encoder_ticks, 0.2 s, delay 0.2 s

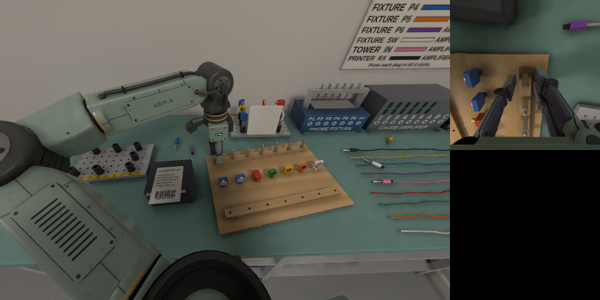R joints -51 111 75 119 -115 -92 21, 611 -91 55, 0 0 -100, 100 -4 0, 31. Torso joints 568. Base. Camera 235 -20 451, 69 -18 -70, -25 -97 0
1468,3307,2907,3397,740,1000,2291,31,568,0,0,2048

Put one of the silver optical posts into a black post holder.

1468,3307,2907,3397,740,1000,2291,0,568,0,0,2048
